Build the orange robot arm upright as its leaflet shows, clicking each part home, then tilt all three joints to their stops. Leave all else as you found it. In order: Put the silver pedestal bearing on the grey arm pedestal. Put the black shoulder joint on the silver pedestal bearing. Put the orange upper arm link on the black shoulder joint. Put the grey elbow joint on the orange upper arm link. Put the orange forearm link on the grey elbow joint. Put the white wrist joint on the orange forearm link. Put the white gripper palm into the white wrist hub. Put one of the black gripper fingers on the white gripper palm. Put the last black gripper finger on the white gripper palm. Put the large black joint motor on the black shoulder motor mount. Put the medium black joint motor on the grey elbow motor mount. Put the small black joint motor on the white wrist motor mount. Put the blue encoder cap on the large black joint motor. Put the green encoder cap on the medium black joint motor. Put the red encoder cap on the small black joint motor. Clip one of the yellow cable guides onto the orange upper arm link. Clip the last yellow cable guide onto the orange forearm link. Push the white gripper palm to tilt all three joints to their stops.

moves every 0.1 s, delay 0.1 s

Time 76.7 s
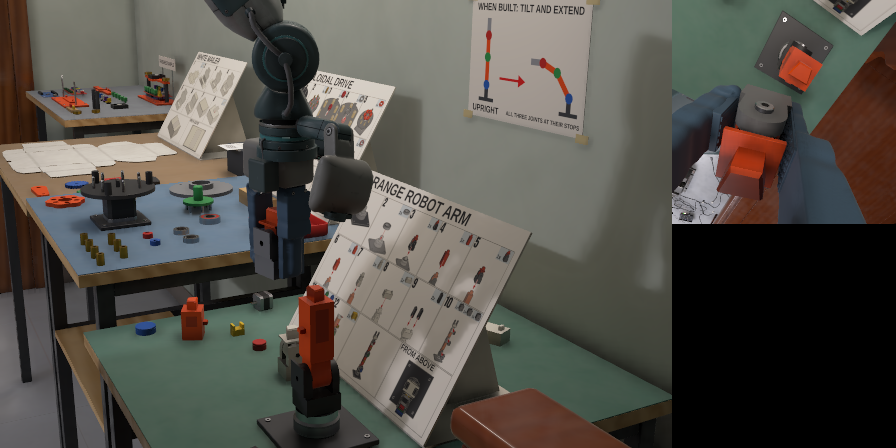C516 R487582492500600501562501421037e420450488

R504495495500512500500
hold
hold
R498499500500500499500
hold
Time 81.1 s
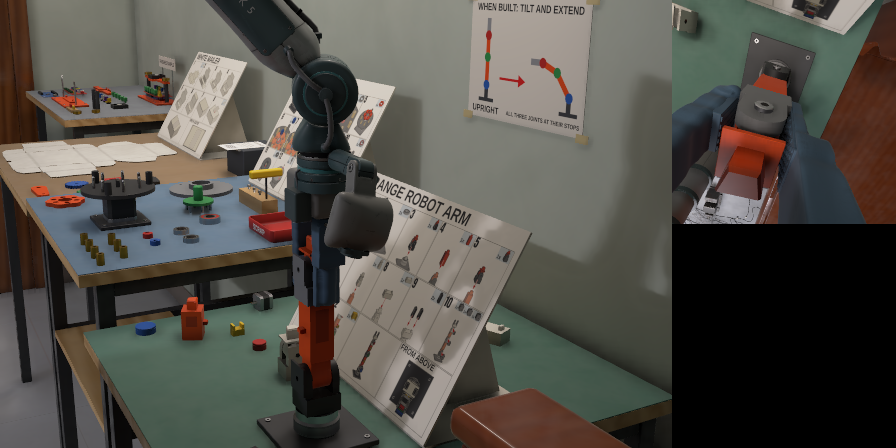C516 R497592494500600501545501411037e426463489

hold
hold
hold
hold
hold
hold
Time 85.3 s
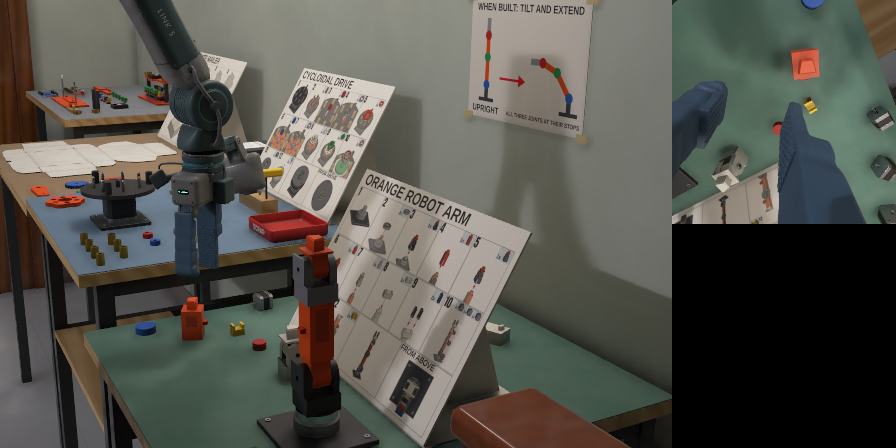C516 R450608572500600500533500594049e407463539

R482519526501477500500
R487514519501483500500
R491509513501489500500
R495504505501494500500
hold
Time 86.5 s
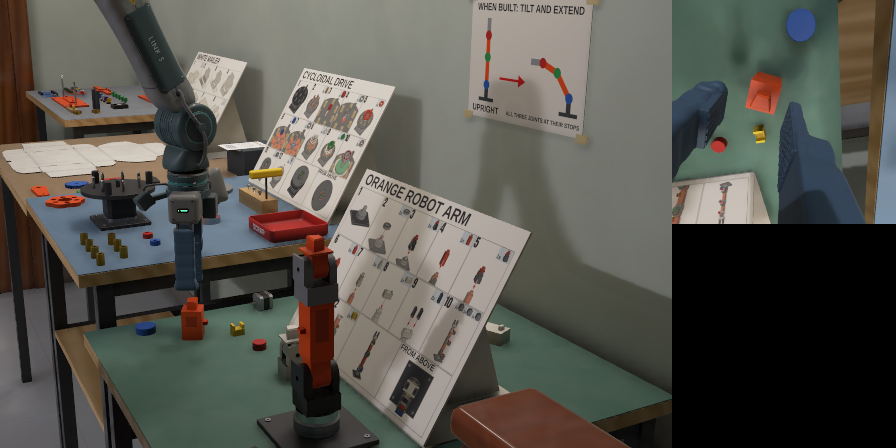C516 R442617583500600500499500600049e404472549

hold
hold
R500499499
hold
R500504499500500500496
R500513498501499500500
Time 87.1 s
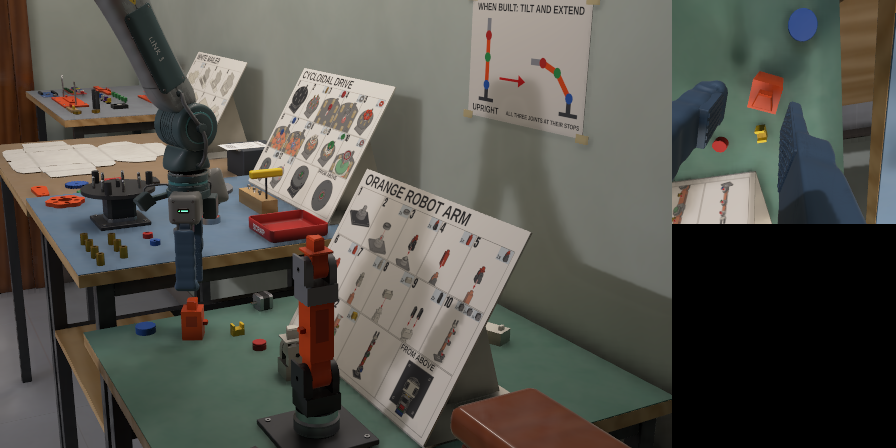C516 R443617583500600500499500600049e404472548

R499520498
R500521498
R500519499
R500518499
R499516498
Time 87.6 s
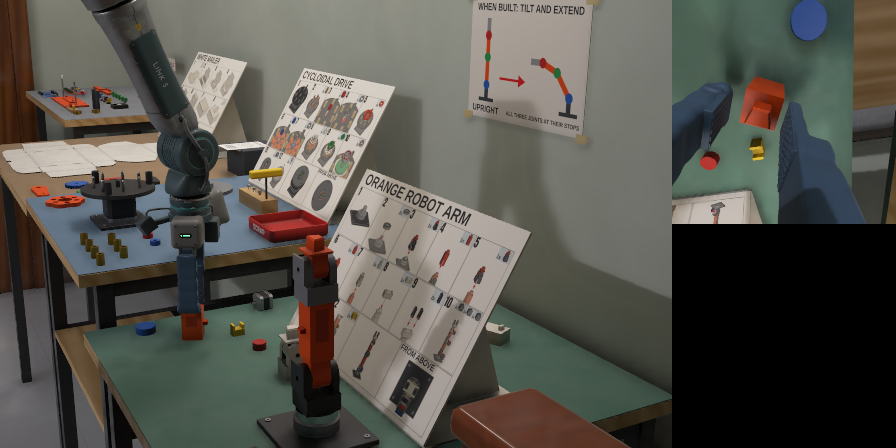C516 R443627583500600500498500600045e406480549

R499512497
R500507496
hold
hold
R499498499
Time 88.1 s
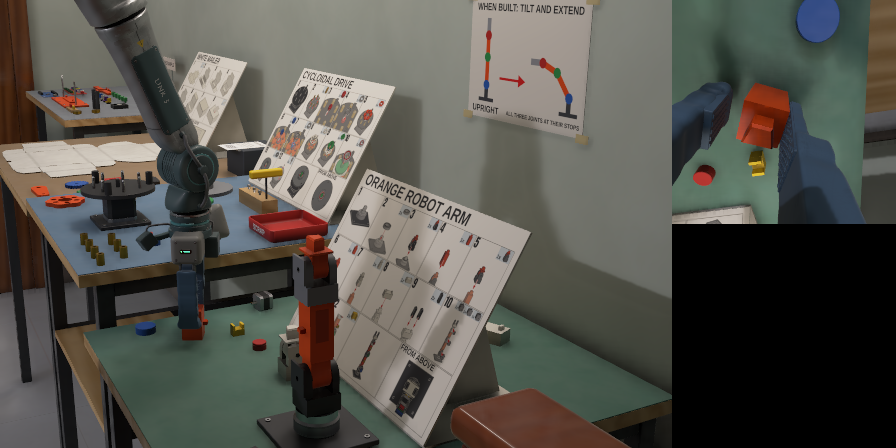C516 R443632582500600501498499600045e407486550

hold
R499499499500499500460
R499499499500499500460
R500499499500500500460
R500498499500500500468
hold
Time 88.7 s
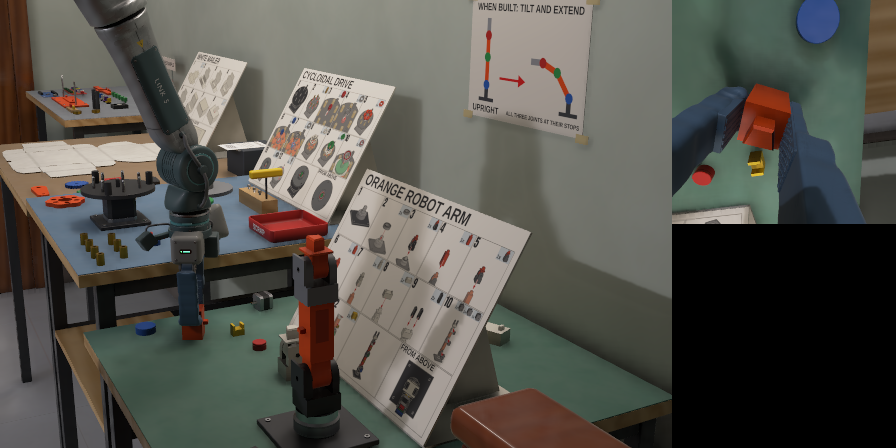C516 R443633582500600500498500600032e407486550

hold
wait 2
R501488497500503500500
R503476492500506500500
R509466483500514500500
R514462473500522500500
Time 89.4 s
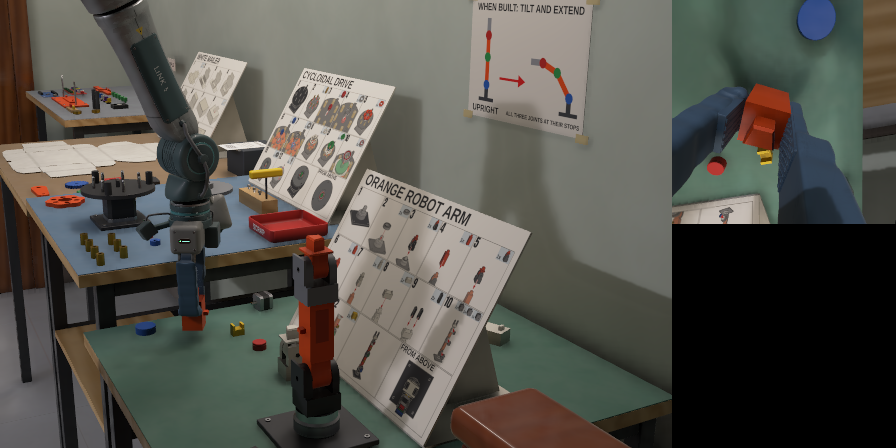C516 R444626580500600500504500600032e407481549

R518460467500527500500
R519459464499529500500
R520460464499530501500
R520461464499530501500
R520462463499531500500
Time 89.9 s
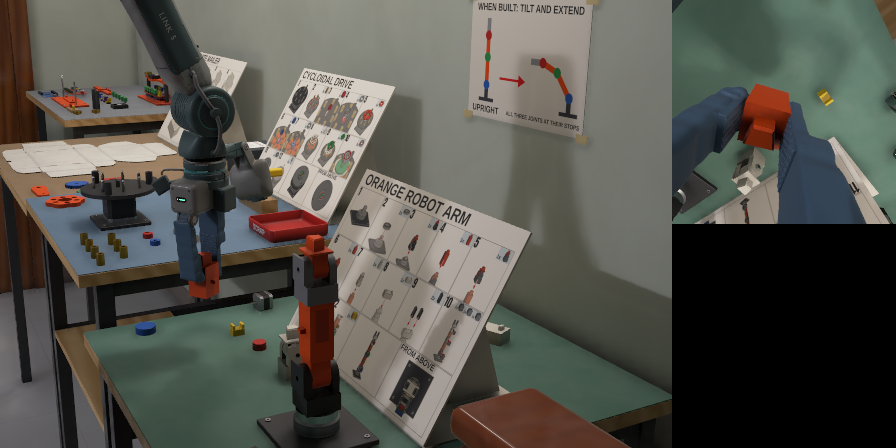C516 R453606562500600501553499585032e410463536

R520462462499531500500
R520463461500532500500
R521464461500532500500
R522466461499533500500
R522467461499534500500
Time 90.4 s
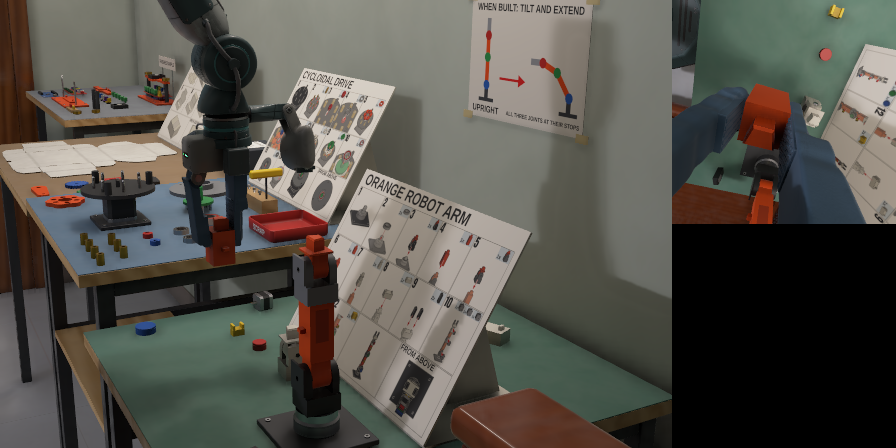C516 R466585540500600501594499535032e410446516

R522469460499534500500
R522471459499534500500
R522474459499534500500
R522476460500534500500
R522478460500534500500
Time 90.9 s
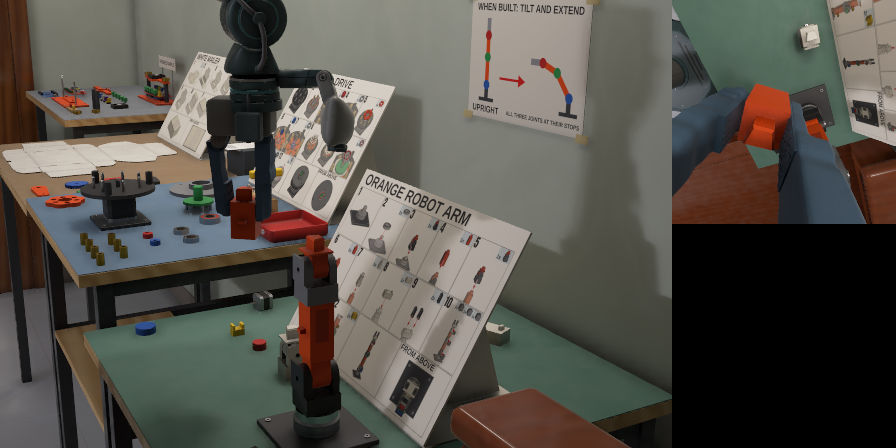C516 R476572521500600500598500478032e410441505

R522479460499534500500
R521481461499534500500
R520483462499533500500
R518486466499529500500
R515488472500524499500
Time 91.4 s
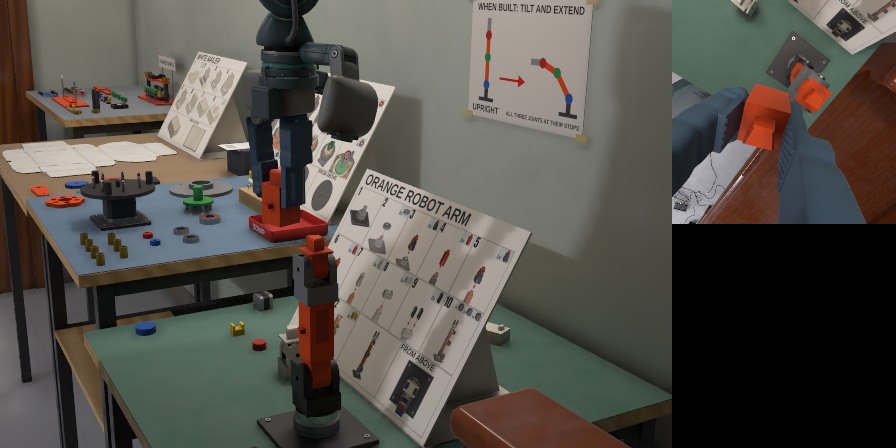C516 R489562498500600500563500422032e413440491

R511491480500518499500
R507493486499512500500
R503496493499506500500
hold
hold
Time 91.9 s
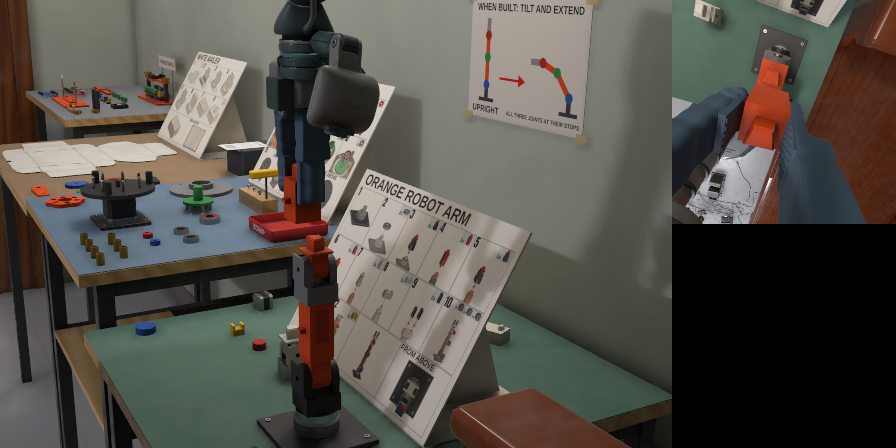C516 R493559491500600500546499411032e414441487

R498498501
hold
hold
R498498501
R498498502
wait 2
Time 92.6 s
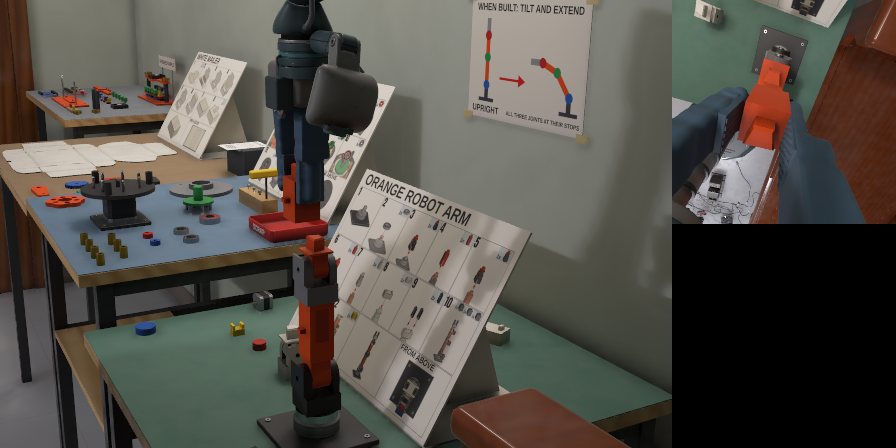C516 R493559492501600500546499411032e413441488

hold
R505504504500501500500
R510509508
R510513508
R505512505500500499500
R500507502
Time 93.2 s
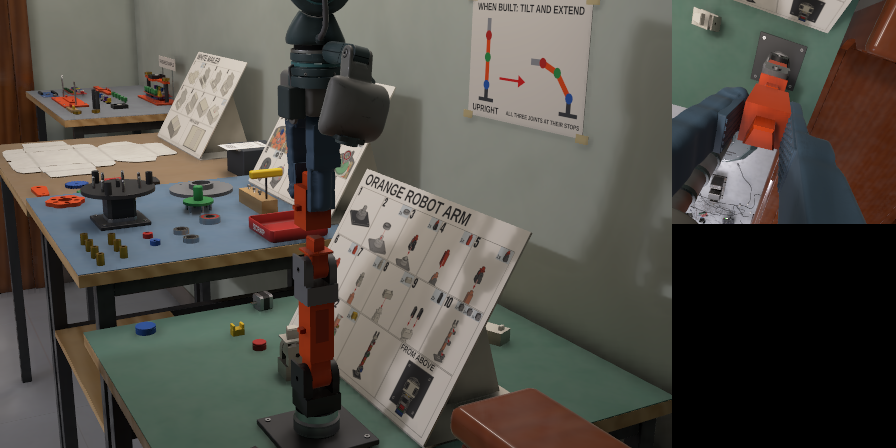C516 R496563494500600499545499411032e417446489

hold
hold
hold
R499499501
R499500501499500500500
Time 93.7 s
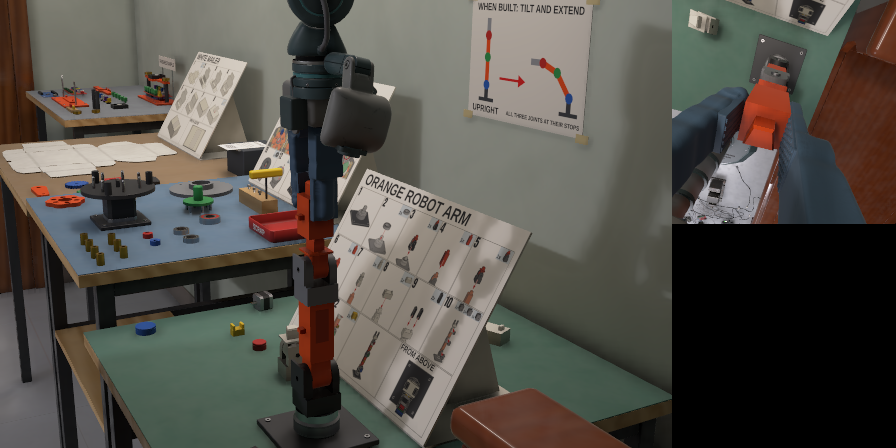C516 R497565494501600500545499411032e417447489

R499501501
R499502501
R499503500
R499503500
R499503500
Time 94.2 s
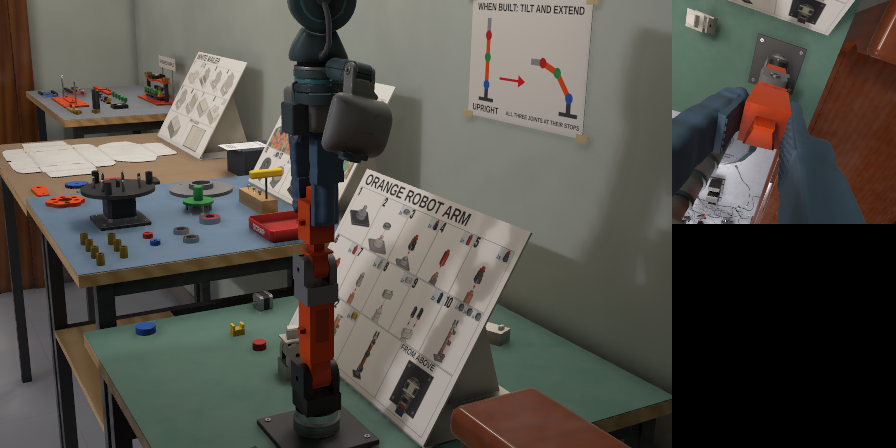C516 R497567494501600499545499411032e418448489

R499503500
R498503500
R498504501
R499504501
R499504500
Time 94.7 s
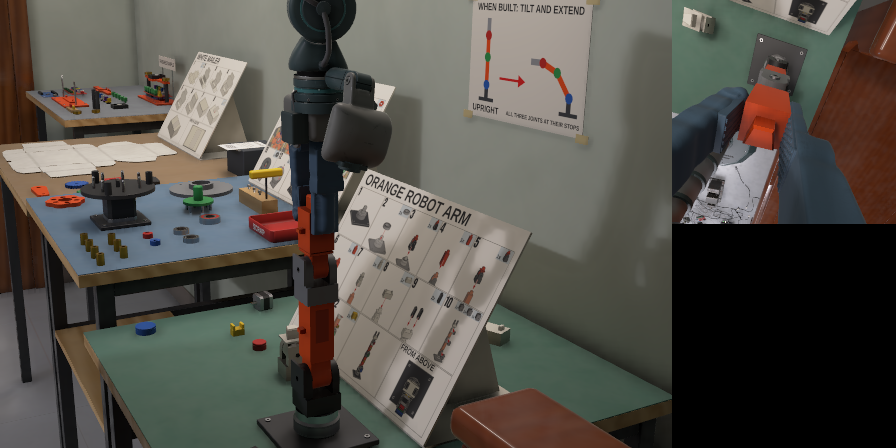C516 R497569494501600499545499411032e419449490

R498506500
R498508500
R498510500
R499511500
R499513500
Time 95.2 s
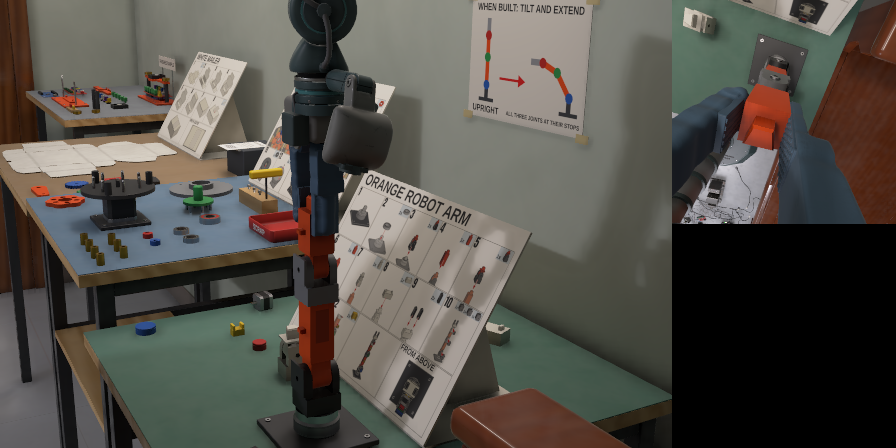C516 R497570494500600499545499411032e420450489

R500499500500500500500
R499499500
R499499500499500499500
hold
hold
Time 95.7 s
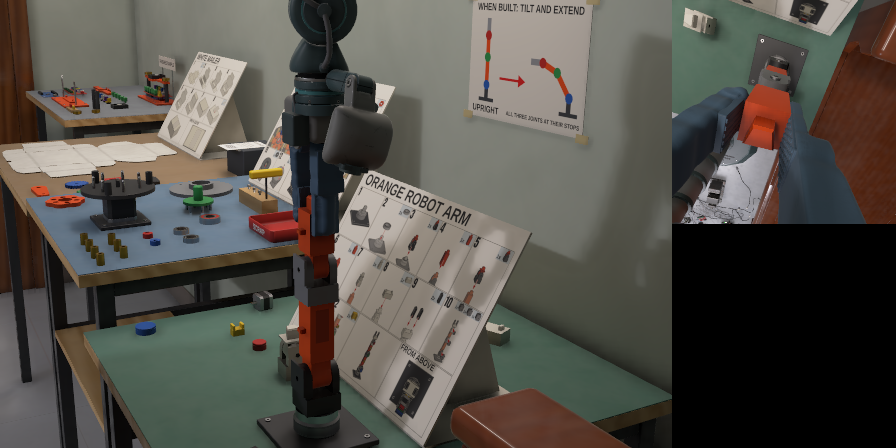C516 R497570494500600500545499411032e419450489

hold
R498498500
R498497500
hold
R499497500
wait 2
R499497500499500500514
hold
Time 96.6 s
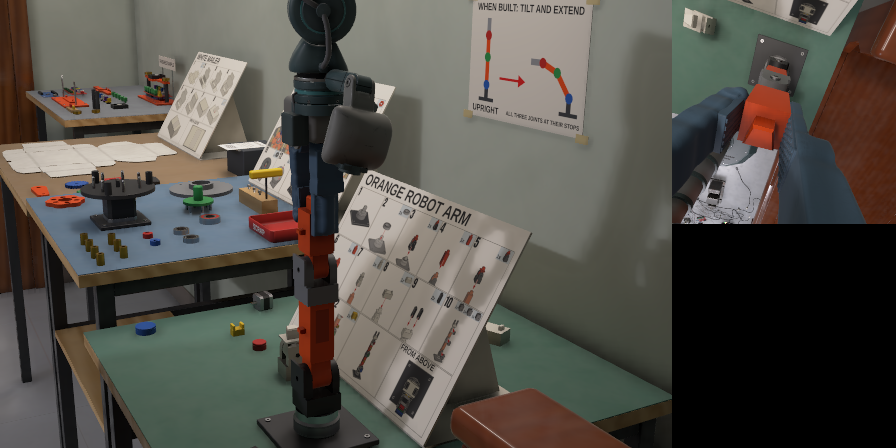C516 R497570494501600499545499411032e419449489

hold
hold
hold
hold
R499490499
R500480498501500499500
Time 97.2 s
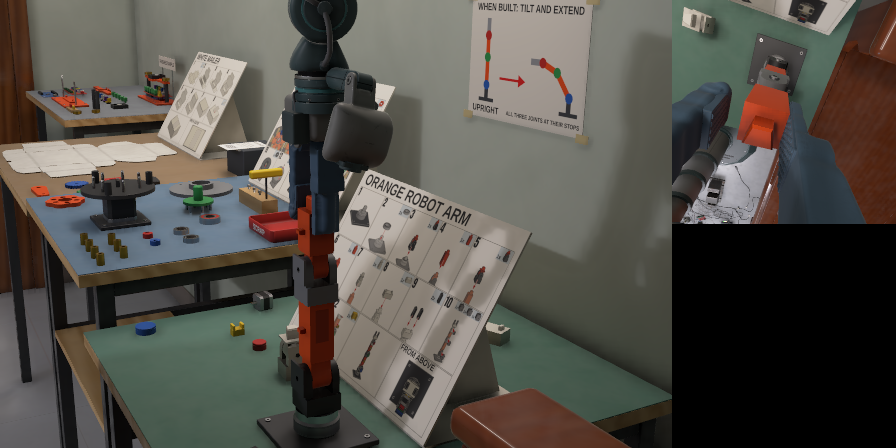C516 R497569494501600499545499411046e419449490

R499468498
R498462499500499500500
R498466503500495500500
R497475507500490500500
R495486513500481501500
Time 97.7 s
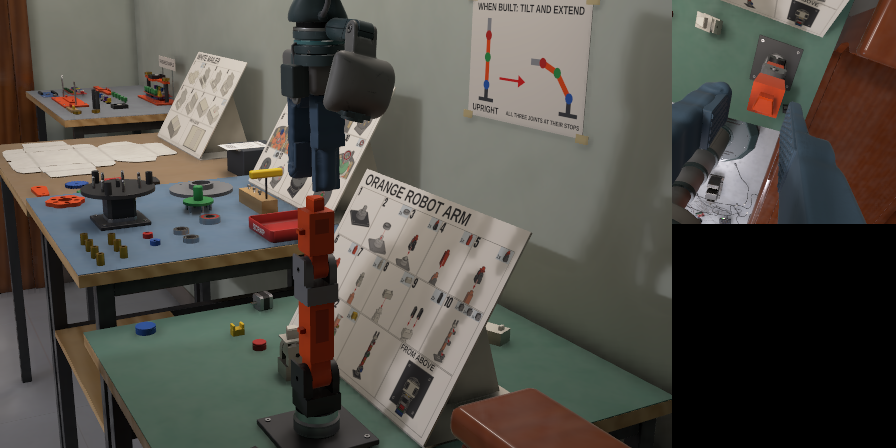C516 R497555494502600500548499412046e414442489

R494493517499473501500
R493497520499469500500
R493499521500467500500
R492502521500466500500
R492505520500466500500
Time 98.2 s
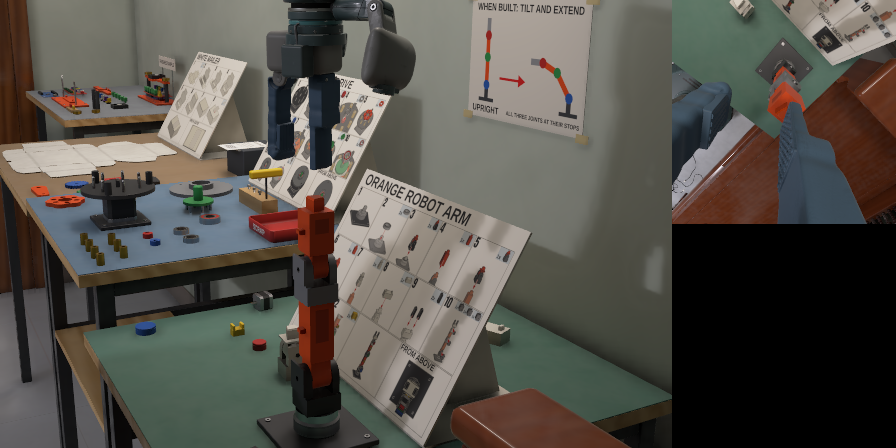C516 R495551503501600499583499445046e412440493

R492507521500467500500
R492509521500467500500
R493512521500466500500
R493514521500466500500
R492517521500466500500
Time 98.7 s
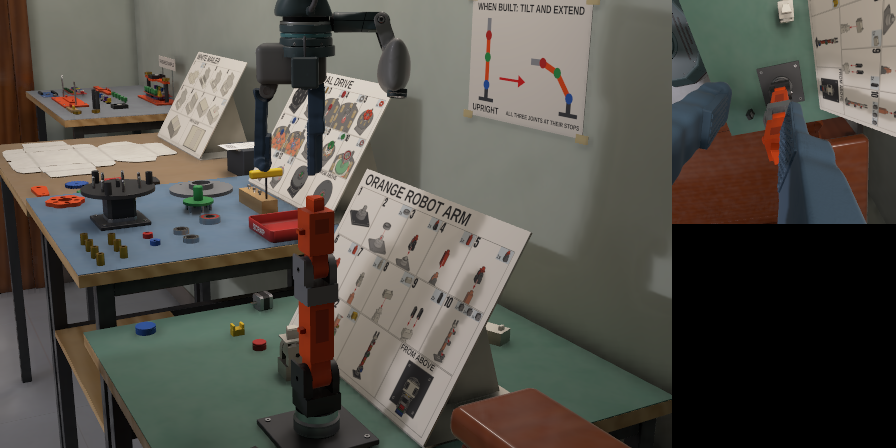C516 R492556514501600499600499504046e412441499

R492520521501467500500
R492523521501467500500
R493526521500466500500
R493530521500466500500
R493532521500466500500
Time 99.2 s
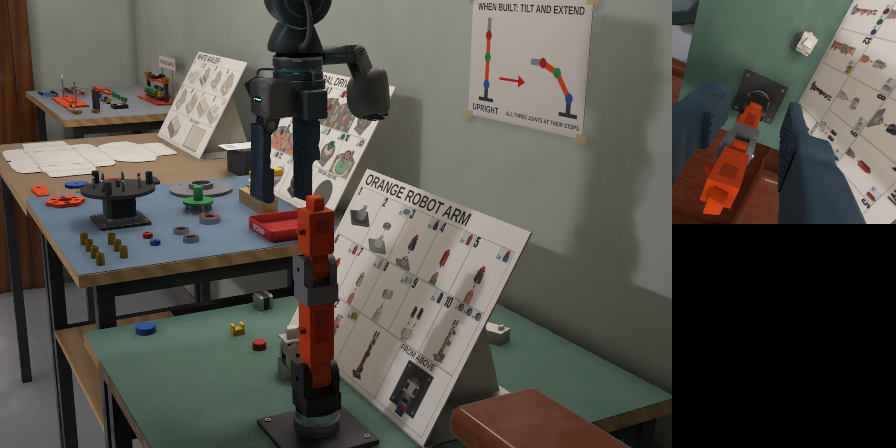C516 R489568525500600499578500563046e414447505

R492535520500467500500
R493537520501467499500
R493540520501466499500
R493541520500466500500
R492543521500467500500
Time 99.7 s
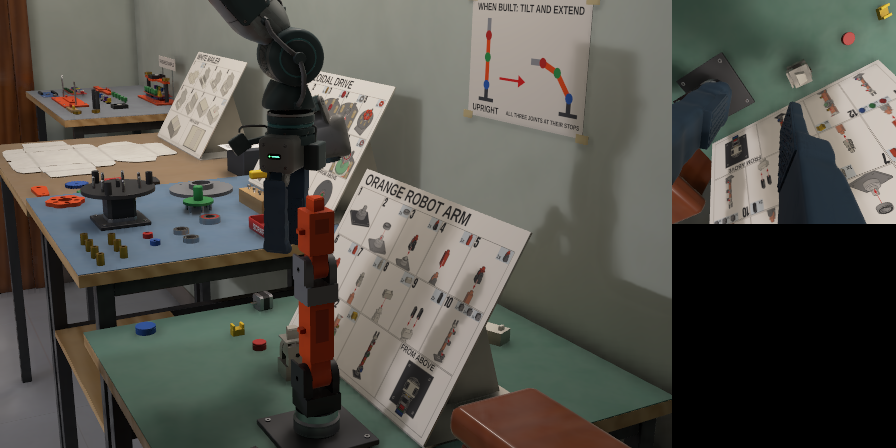C516 R485590537500600499520500598046e420462515

R493543520501468500500
R493539517501472500500
R495532514500476499500
R496523511500482499500
R497515507501488499500
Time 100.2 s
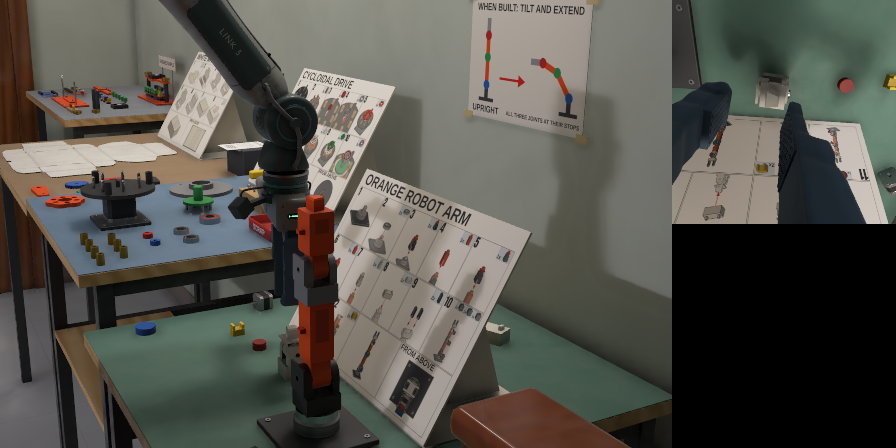C516 R483610545500600499471501596046e423475521

R499507503501494500500
hold
hold
hold
hold
hold
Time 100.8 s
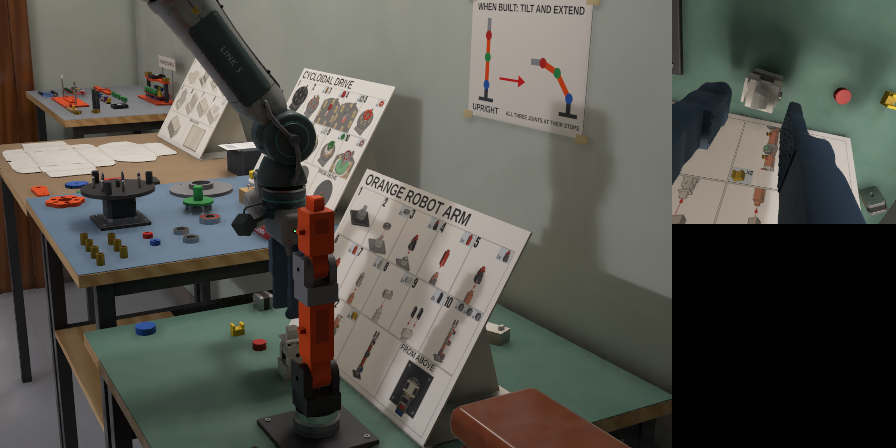C516 R483614548500600500461500592046e423479522

R499499498
hold
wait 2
R500507500500500500507
R500516500
R500521499
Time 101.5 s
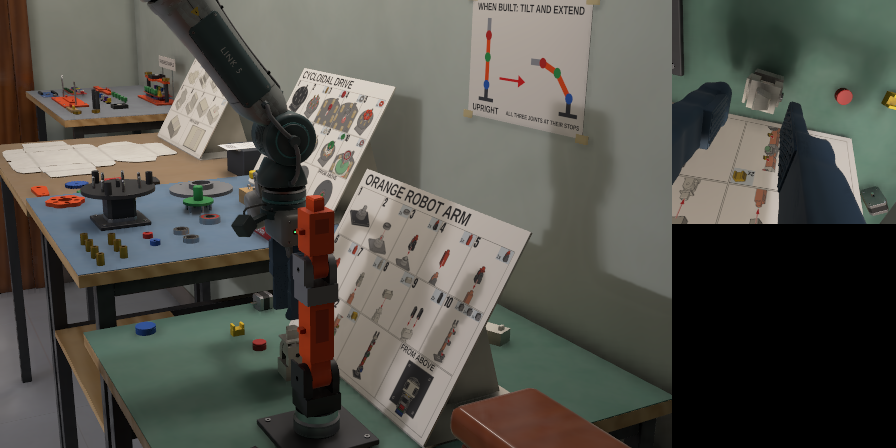C516 R483615547500600500461500592046e423480522

R500519499
R499518500
R499518500
R499518500
R499516499
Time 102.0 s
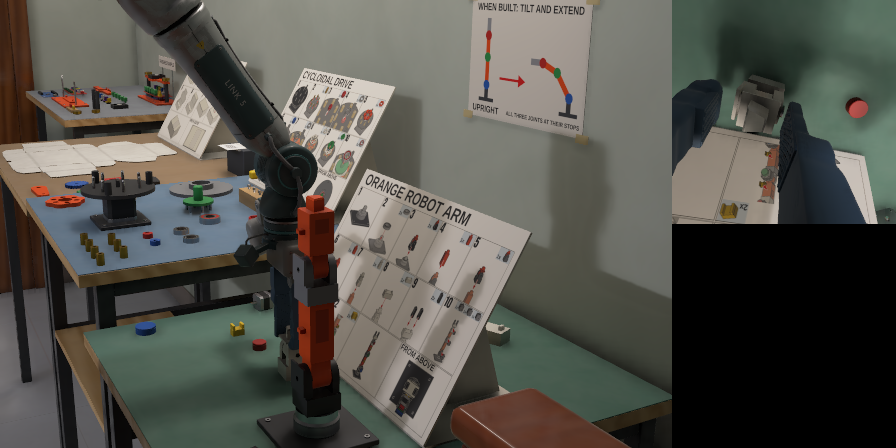C516 R483627547499600500461500592053e425490523

R499513498
R501509497
hold
R500500499
hold
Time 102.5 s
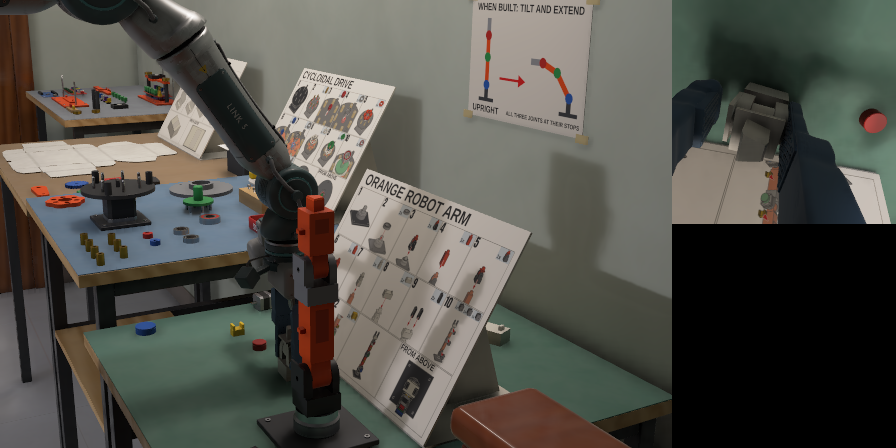C516 R483633546500600500461500592053e426497523

hold
R499498500500500499460
R499498500500500499460
R499498500500500500460
R498499499500501500460
R499499499
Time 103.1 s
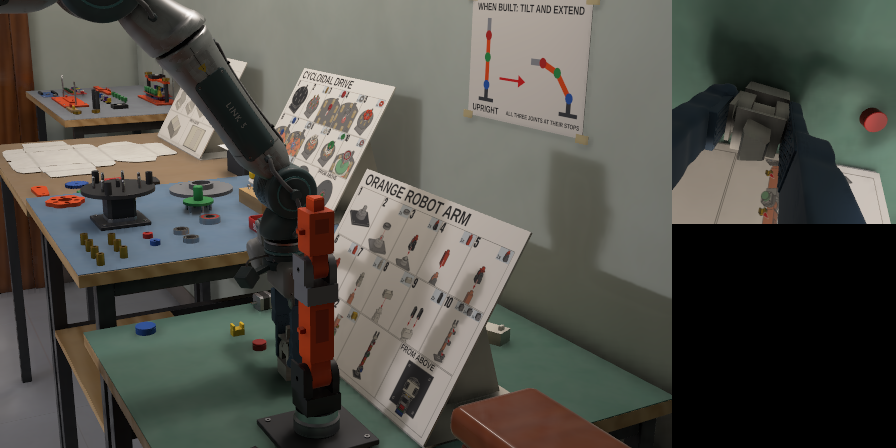C516 R483633546500600500461500592040e426496523

R499499500500500500500
hold
hold
R499488500
R499475500
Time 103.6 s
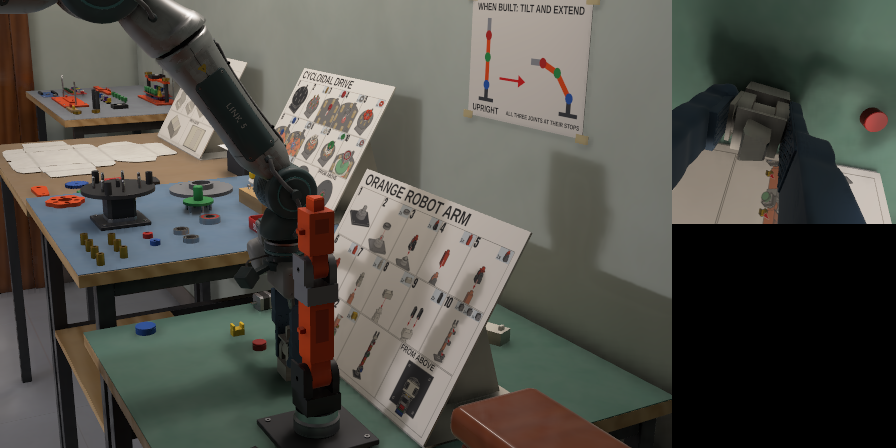C516 R483633546500600500461500592040e426496523

R499458499
R498447499
R500439499
R502437499500501500500
R508438497500505500500
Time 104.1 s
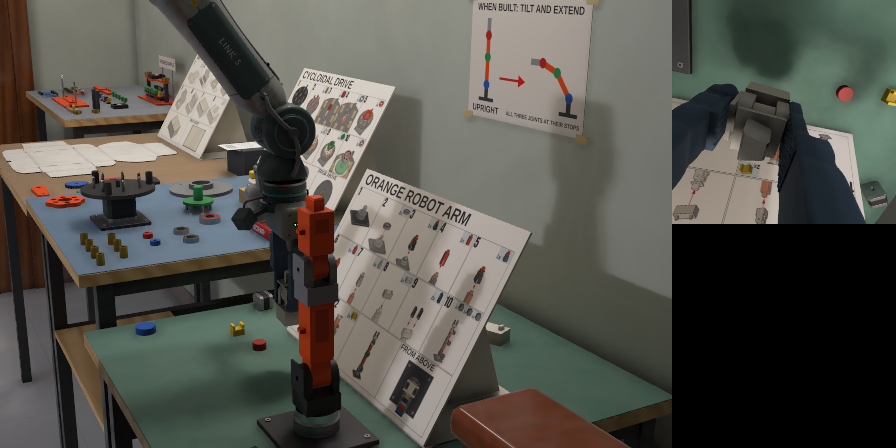C516 R484605546501600500462500592040e422472521

R515441495501509499500
R524447491502513497500
R531453488502517496500
R535458484502520496500
R536462482503522495500
